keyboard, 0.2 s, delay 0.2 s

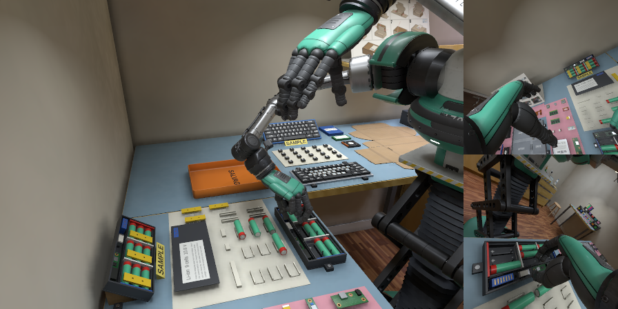R 151 471 640, 13 99 -9, 87 -16 -47, 26, tips 15 26 125, 24 67 125, 7 67 126, -10 40 65, -22 39 58. L 126 123 459, 0 100 0, 90 0 44, 96, tips 15 12 123, 21 -106 124, 4 -106 125, -13 -107 122, -28 -104 102. Base. Camera 531, -1 41 91, 100 3 0

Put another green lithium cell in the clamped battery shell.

R> a17 f1 i2 e16 j2
